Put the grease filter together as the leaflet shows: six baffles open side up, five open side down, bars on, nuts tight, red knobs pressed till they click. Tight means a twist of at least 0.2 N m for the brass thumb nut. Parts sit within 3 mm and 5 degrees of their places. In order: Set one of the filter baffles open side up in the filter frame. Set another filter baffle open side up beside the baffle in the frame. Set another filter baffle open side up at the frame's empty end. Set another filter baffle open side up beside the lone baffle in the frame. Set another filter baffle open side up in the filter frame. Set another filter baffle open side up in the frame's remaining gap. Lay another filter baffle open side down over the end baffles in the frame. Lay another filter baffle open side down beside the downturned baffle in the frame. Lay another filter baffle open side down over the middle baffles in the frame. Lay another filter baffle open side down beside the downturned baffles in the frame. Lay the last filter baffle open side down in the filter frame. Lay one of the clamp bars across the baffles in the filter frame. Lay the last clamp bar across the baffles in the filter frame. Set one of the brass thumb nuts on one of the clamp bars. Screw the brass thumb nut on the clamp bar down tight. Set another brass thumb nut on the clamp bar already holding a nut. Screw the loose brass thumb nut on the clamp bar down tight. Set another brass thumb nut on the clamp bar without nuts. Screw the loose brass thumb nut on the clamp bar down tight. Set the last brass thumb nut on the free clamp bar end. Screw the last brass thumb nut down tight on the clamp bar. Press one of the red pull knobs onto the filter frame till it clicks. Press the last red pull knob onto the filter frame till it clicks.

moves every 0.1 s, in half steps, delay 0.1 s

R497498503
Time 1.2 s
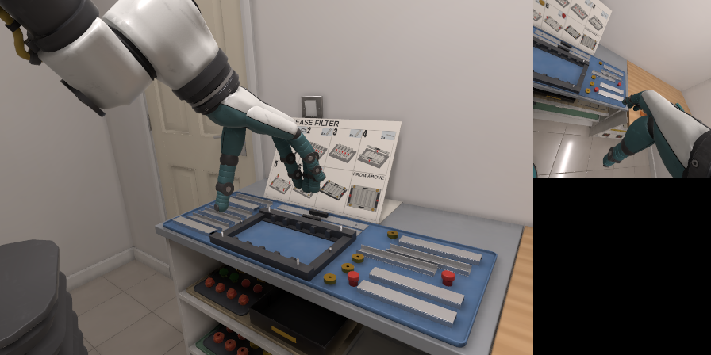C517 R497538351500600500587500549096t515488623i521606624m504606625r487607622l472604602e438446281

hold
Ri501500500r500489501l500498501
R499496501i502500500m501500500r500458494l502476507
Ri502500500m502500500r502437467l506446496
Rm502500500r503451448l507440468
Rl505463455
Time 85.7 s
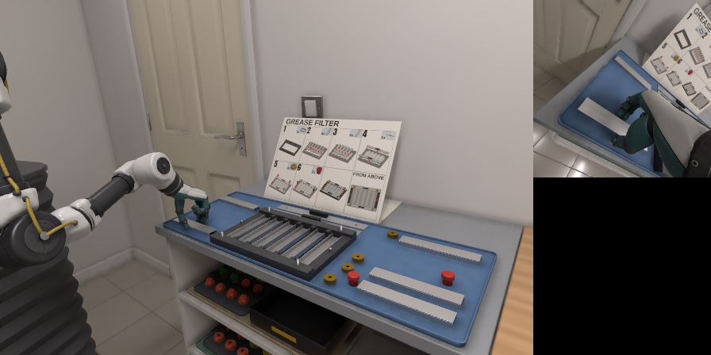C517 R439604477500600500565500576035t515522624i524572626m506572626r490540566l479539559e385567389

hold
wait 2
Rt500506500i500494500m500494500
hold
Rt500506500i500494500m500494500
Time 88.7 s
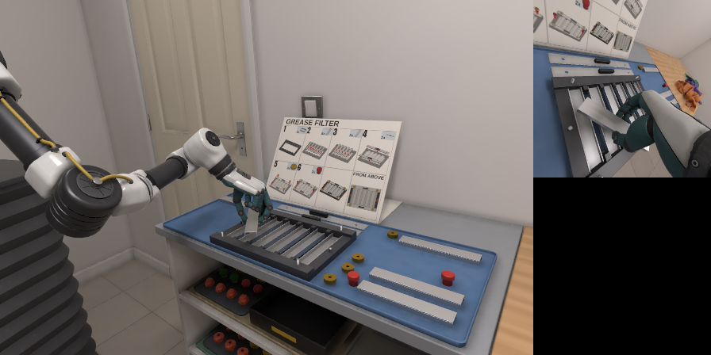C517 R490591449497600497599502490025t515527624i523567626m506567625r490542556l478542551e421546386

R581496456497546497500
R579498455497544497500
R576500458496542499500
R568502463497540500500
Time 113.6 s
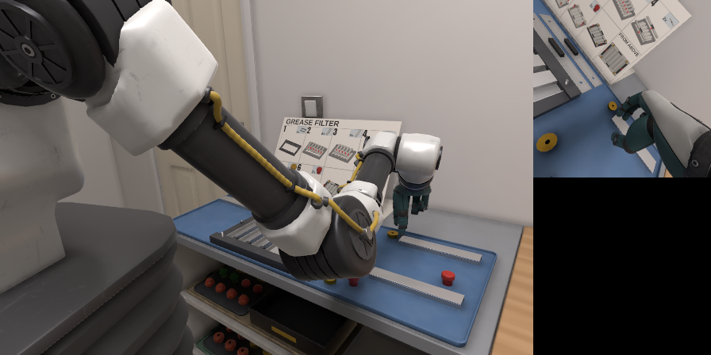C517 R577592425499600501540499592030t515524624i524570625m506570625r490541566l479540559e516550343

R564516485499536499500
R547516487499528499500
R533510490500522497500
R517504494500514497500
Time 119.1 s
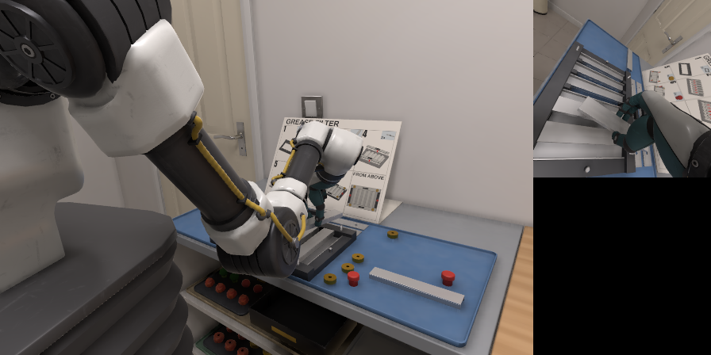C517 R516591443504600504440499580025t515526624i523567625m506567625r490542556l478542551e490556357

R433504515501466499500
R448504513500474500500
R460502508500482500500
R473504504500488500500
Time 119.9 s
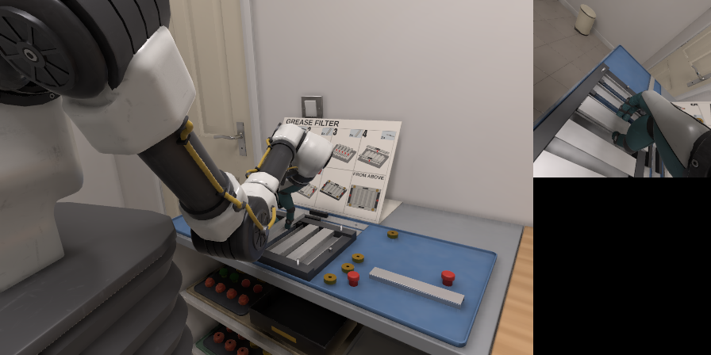C517 R503595446503600505424499565025t515526624i523567625m506567625r490542556l478542551e483555363

R499496499
hold
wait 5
R499506499500498497500
R497514497501498496500
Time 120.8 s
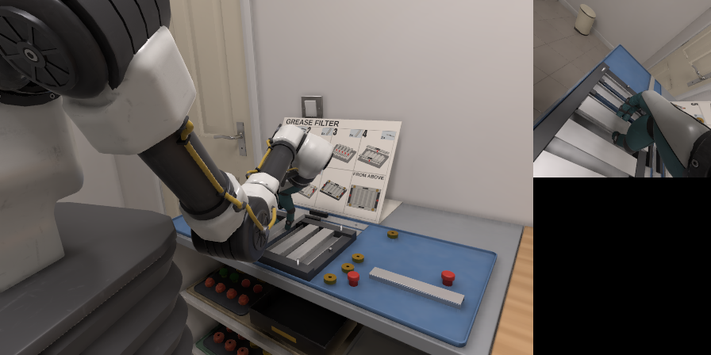C517 R503596446504600505424500564025t515526624i523567625m506567625r490542556l478542551e483555363

R494512497
R494508497
R497508497497500503500
R499510499494500506500
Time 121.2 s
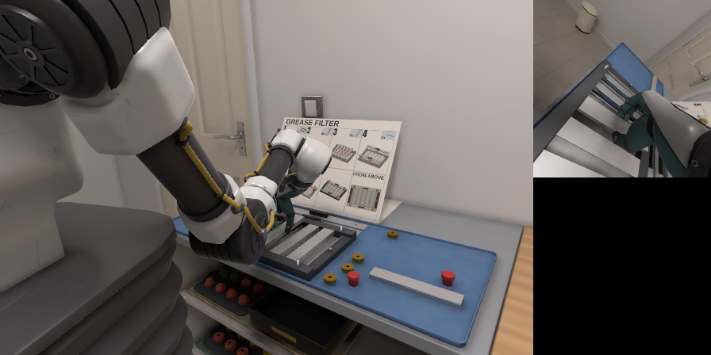C517 R503599446505600505423500564025t515526624i523567625m506567625r490542556l478542551e483555362

R500508500494500506500
R499506501496500504500
R499502501
hold
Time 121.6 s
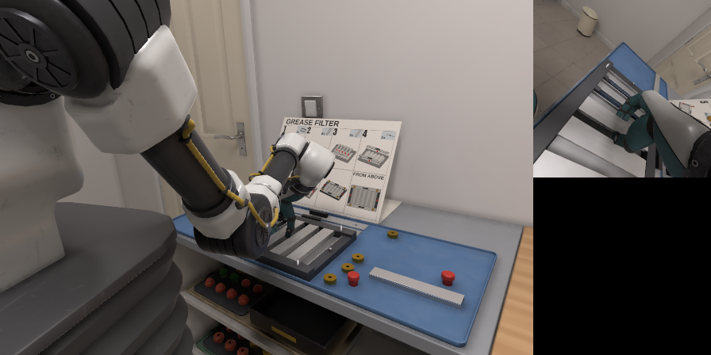C517 R503601446501600501423500564025t515526624i523567625m506567625r490542556l478542551e485554364

hold
Rt501510498i500495499m500495498r500501500
Rt500503500i500498500m500498500
Rt500499500i500501500m500501500r500499500
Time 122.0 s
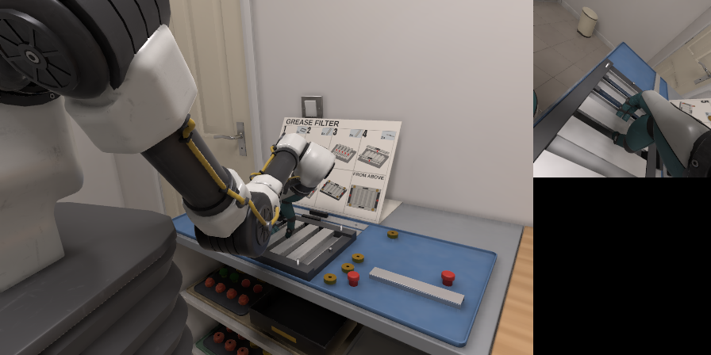C517 R503601446501600502423500564026t514525624i524567625m506567626r490543556l478542551e485554364

Rt500499500i500502500m500502500r500499500
hold
hold
hold
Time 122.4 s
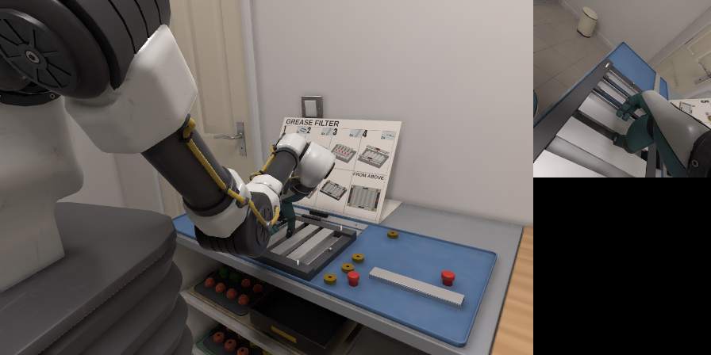C517 R503601446501600502423500564029t514524624i524569625m506569626r490542556l478542551e485554364

R496496499
R496492499
R497484500
R497476500
R497460500m500501500r500499502l500499502
R500450497500502500500i500501500r500499504
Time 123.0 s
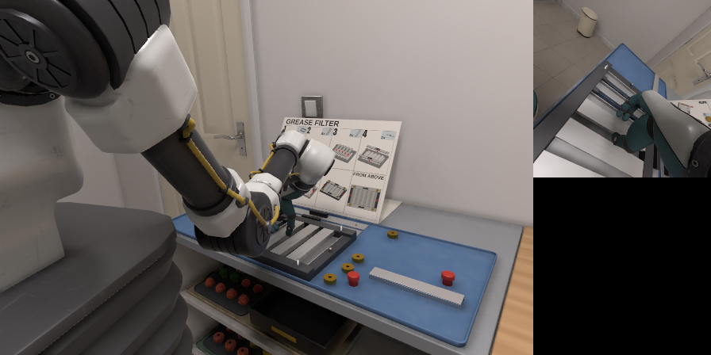C517 R503598446501600502423500564029t514524624i524569625m506569626r490542556l478542551e484554364

R511460486500510500500l501498505
R524482473499520501500r500500506l500499503
R543494458499532501500
R557494446500542500500r500500504l501498503
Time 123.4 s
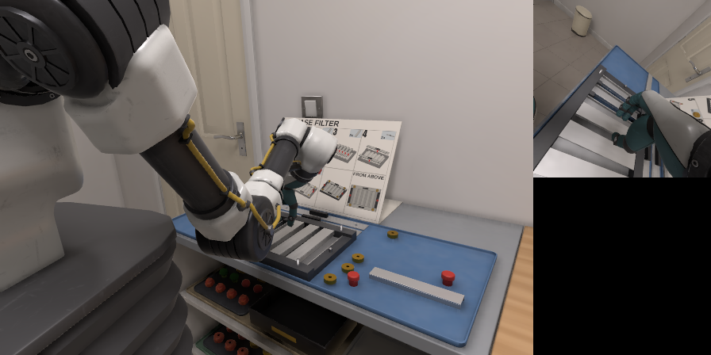C517 R507592443501600501430499572030t514524624i524570625m506570626r490540562l478540556e487557358

R565496438500548500500l501499503
R568498435500550500500r500500502
R569498434500552500500l500500502
R568496435500552500500
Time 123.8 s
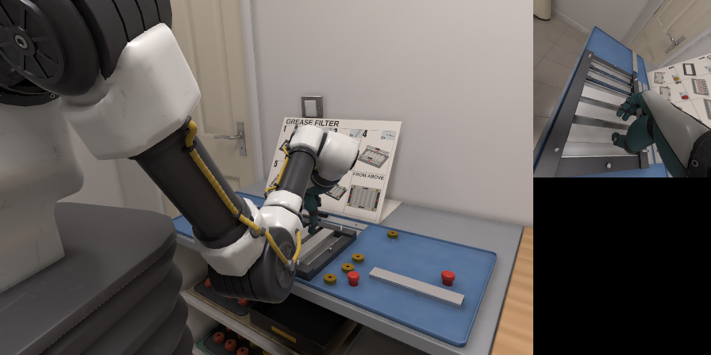C517 R521591430501600501460499592030t514524624i524570625m506570626r490540566l479539558e494563340

R568496438500552500500l500500501
R568498438500552500500
R569498434499552499500
R569498434500552500500
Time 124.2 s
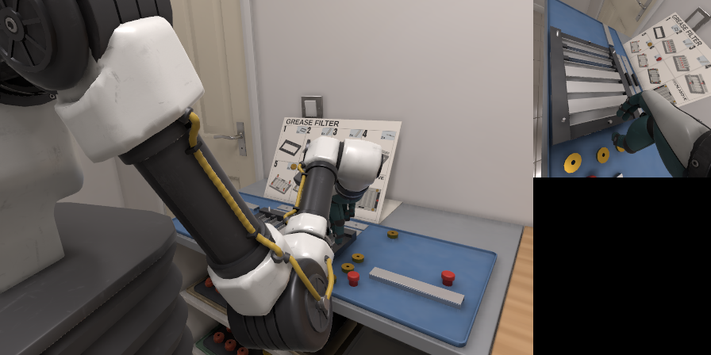C517 R536591416501600501497499600030t514524624i524570625m506570626r490540566l478539560e503563322

R569496434500552500500
R568498438499552501500
R567502439500550500500
R564508442500548500500
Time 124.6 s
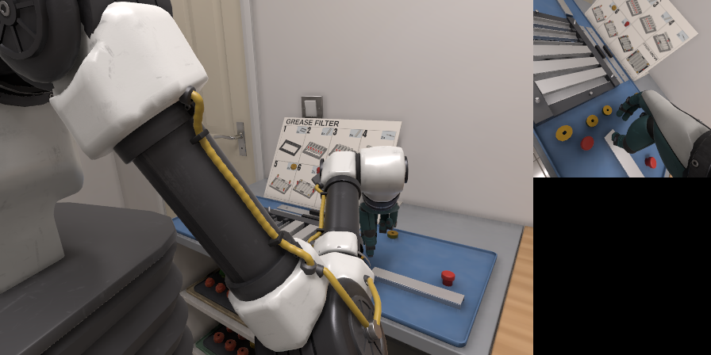C517 R552591402500600500535500594030t514524624i524570625m506570626r490540566l478539560e511559307

R554514449499542499500
R544518459499534499500
R531516469499526499500
R521508479500518500500
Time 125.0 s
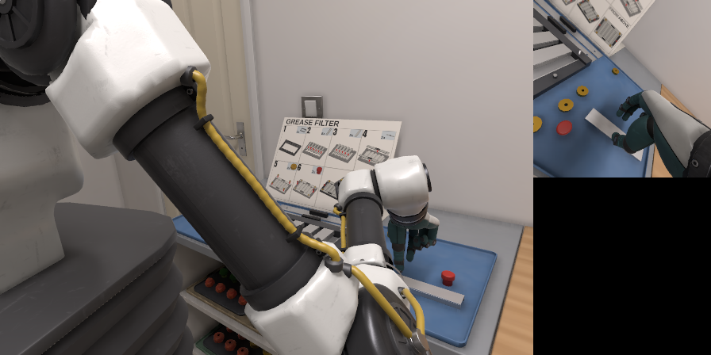C517 R563595391500600500561500579030t514524624i524570625m506570626r490540566l478539560e514555300

R511502489
hold
hold
hold
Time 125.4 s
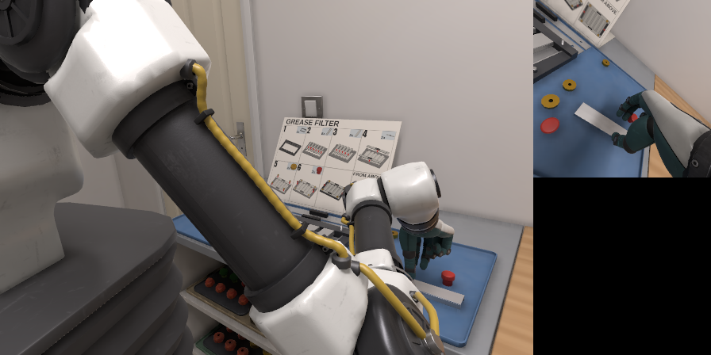C517 R565596390500600500564500577030t514524624i524570625m506570626r490540566l478539560e515554298

hold
R497498503
R497498503500502500500
R497498503
hold
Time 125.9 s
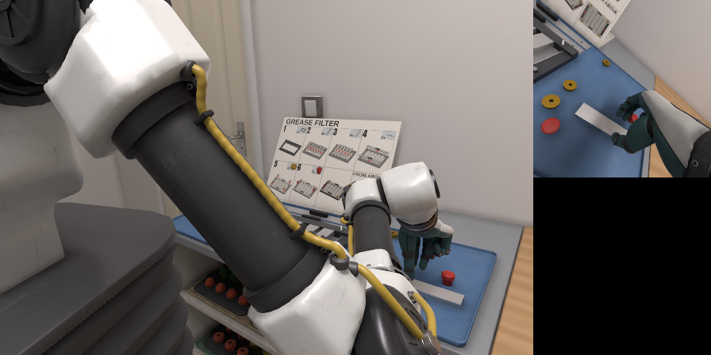C517 R565596390500600500565500576030t514524624i524570625m506570626r490540566l478539560e514555299

hold
hold
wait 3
R500514500t501497500i500503500m500502499
R500530500
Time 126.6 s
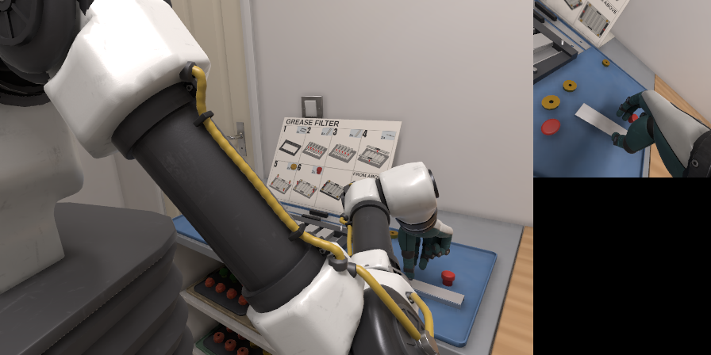C517 R565597390500600500565500576031t515524624i524570625m506570625r490540566l478539560e514555299

R500534500i500502500m500502500
R497526500
R497516500499500499500
R497508500
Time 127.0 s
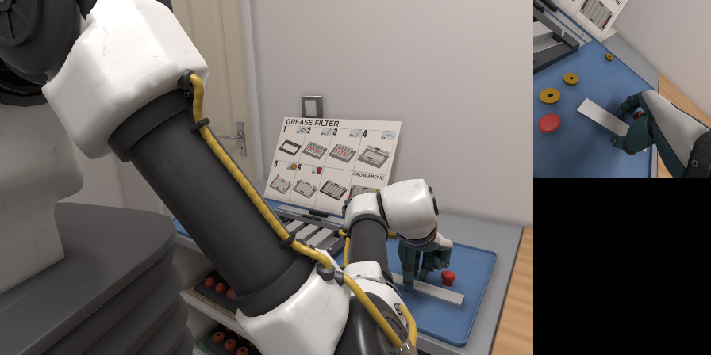C517 R565604390500600500565500576035t515521624i524572625m506572625r490540566l478539560e511558301

hold
R499498501
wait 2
Rt500505500i500495500m500495500
hold
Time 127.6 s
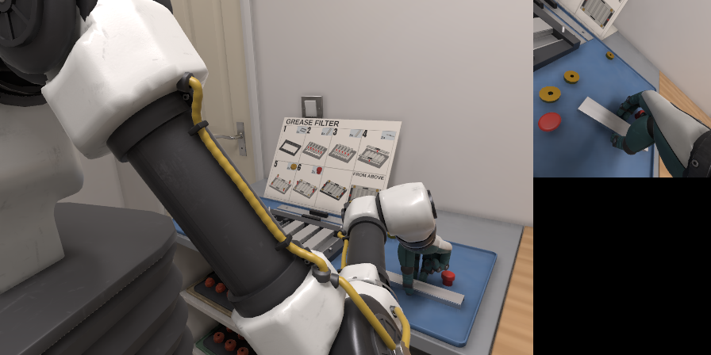C517 R565604390500600500565500576031t515524624i524570625m506569625r490540566l478539560e510558301

Rt500505500i500495500m500495500
Rt500499500i500495500m500495500
Rt500502499i500499499m500498499
Rt500509498i499498499m500497498r500500498l500501498
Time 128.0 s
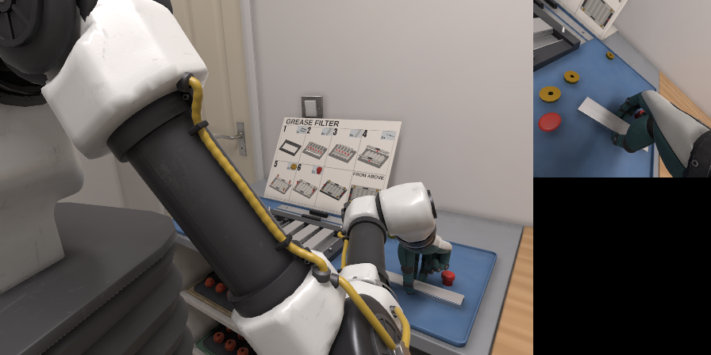C517 R565604390500600500565500576027t515524624i524567625m506566625r490540566l478539560e510558301

Rt501516497i499496499m500496498r500500497l501500497
Rt501515497i499494499m500495498r500500497l501501497
Ri499493499m500493498r500500497l501501497
R499488501i499492498r500500497
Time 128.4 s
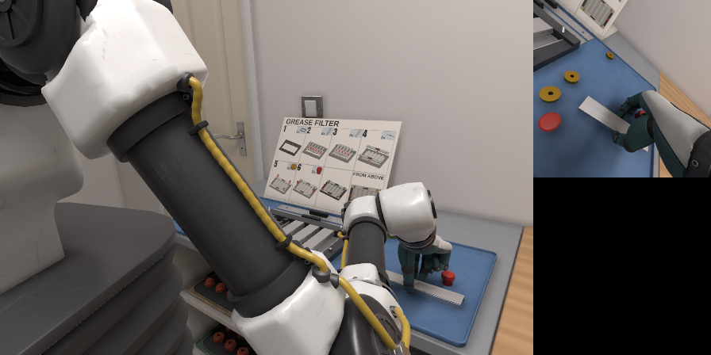C517 R565604390500600500565500576025t515527624i523567625m506567625r490541563l479540556e510558301

R499476501r500500497l500500498
R497460500r500500497l500500498
R496448501500498500500
R484450513500490500500i500493498r500501497l500501498
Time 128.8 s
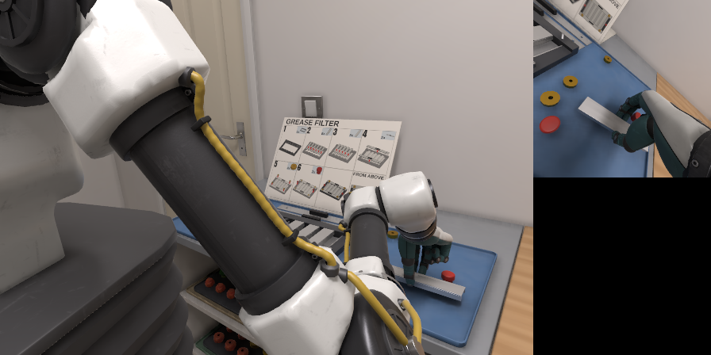C517 R565596390501600500564500577025t515526624i523567625m507567625r490540559l479540553e514555299

R470460527500482500500
R452472542500472500500
R439482555500462500500r500501499l500501499
R429490562499456499500
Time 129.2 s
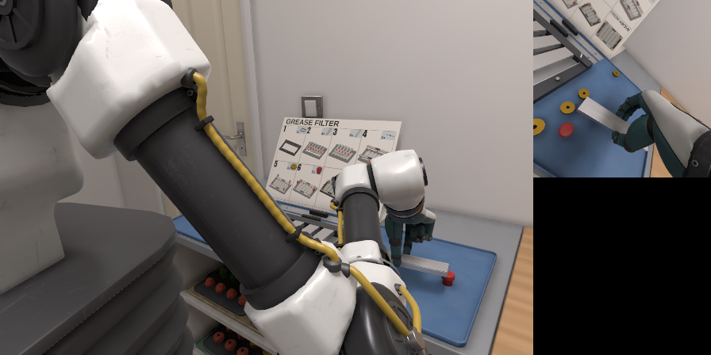C517 R556591398501600500548500588025t515526624i524567625m507567625r490542557l478541552e512558305

R425496566500454497500
R425498566501454499500r499501499
R425498566501454499500
R426496565500454497500
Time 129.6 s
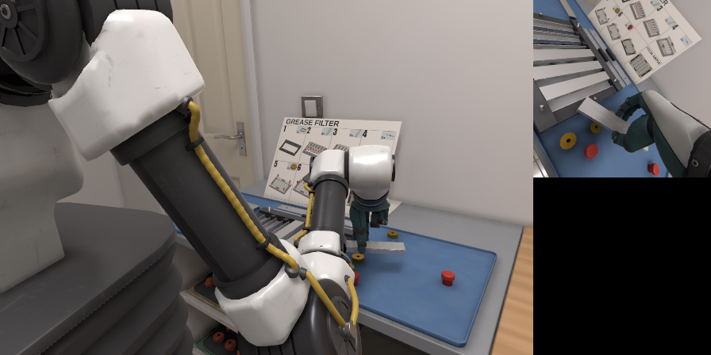C517 R539591414503600501512499599025t515526624i524567625m507567625r490543556l478542551e501564320

R425498566500452500500
R426496565500454500500
R423496565501454499500
R425496563500454497500
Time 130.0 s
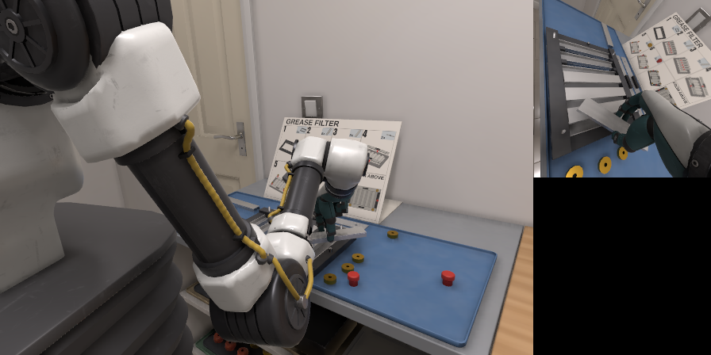C517 R525591426503600501482499598025t515526624i524567625m507567625r489543556l478542551e491565337

R425498563500454497500
R426496565501454499500
R425496563501454499500
R429498559501456499500
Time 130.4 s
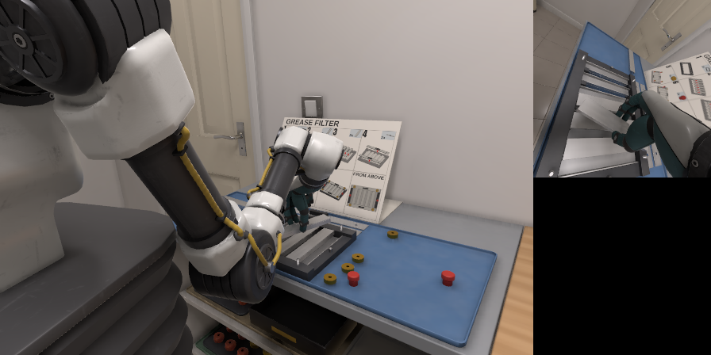C517 R510591440504600503450500587025t515526624i524567625m507567625r489543556l478542551e483561354

R433502555500458500500
R442504549500464500500
R450504541501470499500
R462502530501478499500
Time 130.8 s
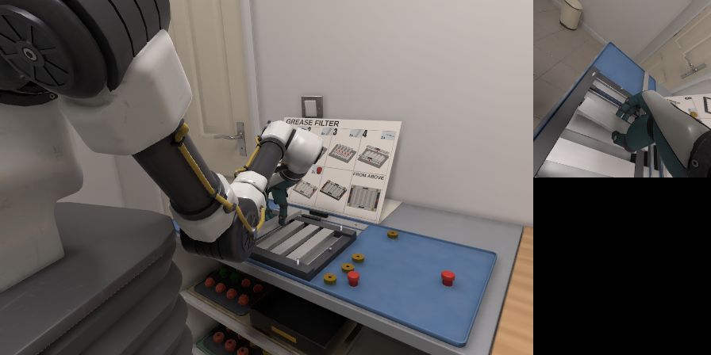C517 R498593451504600504428500570025t515526624i524567625m507567625r489543556l478542551e478554366

R473500521501484499500
R487508510t502514497
R493514501500498500500
hold
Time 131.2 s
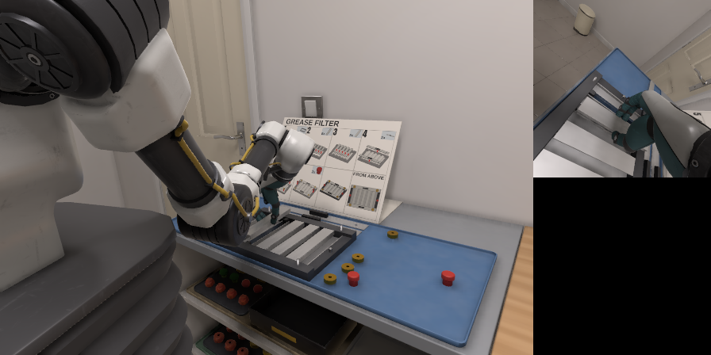C517 R494595454504600504424500564025t516526624i524567625m507567625r489543556l478542551e477551369

R499500499
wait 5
R497496497
hold
hold
hold
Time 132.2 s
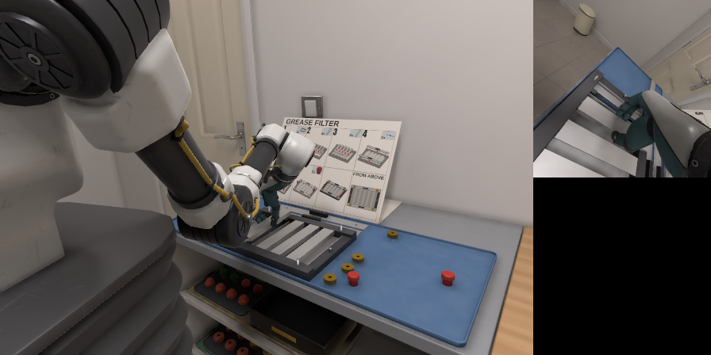C517 R494596454504600504424500565025t516526625i524567625m507567625r489543556l478542551e477552369

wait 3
R499504499
R497510500501498499500
R497510497
R494506497
R496508499497500503500
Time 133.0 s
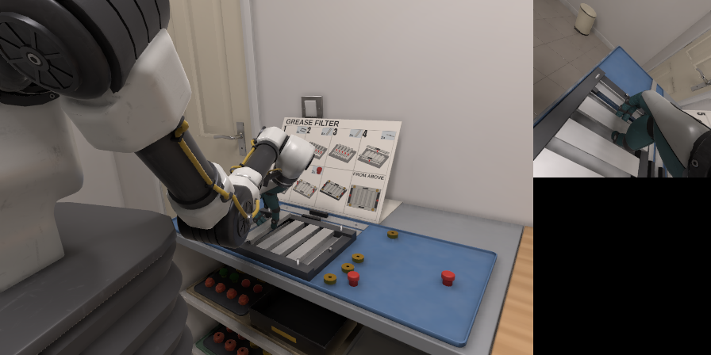C517 R494598454504600505423500564025t516526625i524567625m507567625r489543556l478542551e477552368

R499510501494500506500
R501510501493500504500
R500506500494500503500
R499502499
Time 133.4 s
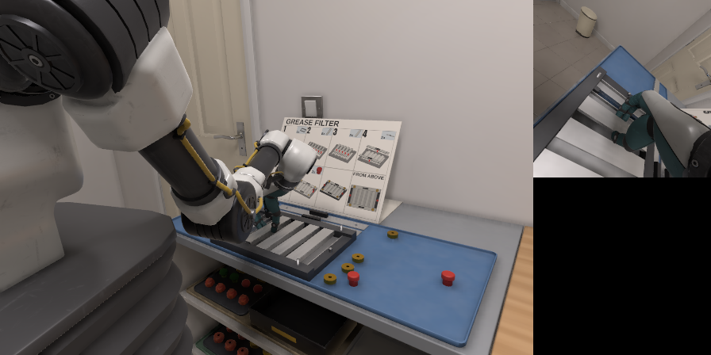C517 R494601454501600501423500564025t516526625i524567625m507567625r489543556l478542551e479550370

hold
hold
Rt501511497i499496499m499495498
Rt500504499i500498499m500498499
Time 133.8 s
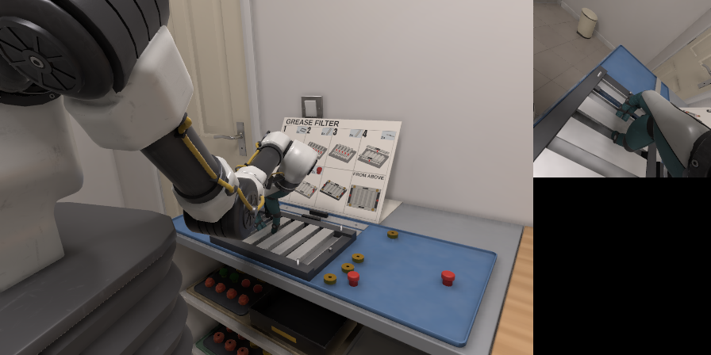C517 R494601454501600500423500564025t516526625i524567625m506567625r489543556l478542551e480550370

R497496500t500499500i500501500m500501500
Rt500497500i500503500m500503500
Ri500502500
hold
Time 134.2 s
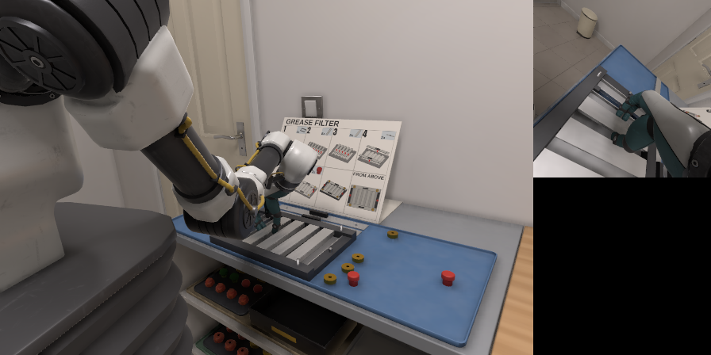C517 R494601454501600500423500564031t516523624i524569625m506570625r489543556l478542551e480549371

hold
R497496500i500499500
R497492500
R497484500r500499502l500499501
R497476497i500501500l500498503
R497460497r500498506l501498506
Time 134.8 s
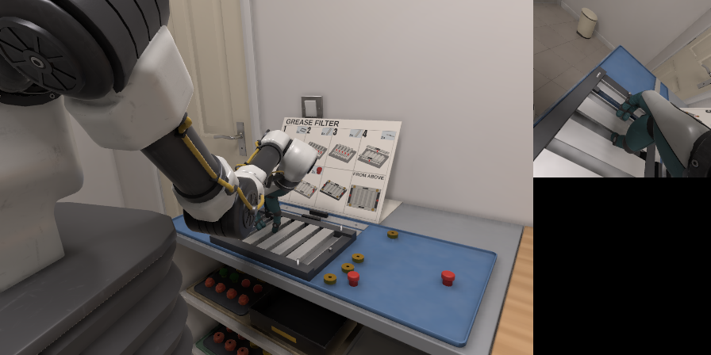C517 R494598454501600500423500564031t516523624i524569625m506570625r490542558l478541553e479549371

R497450497t499500500r500499504l500499504
R497456500l500500503
R497472500r500500502
R497486500t500501500l501500502
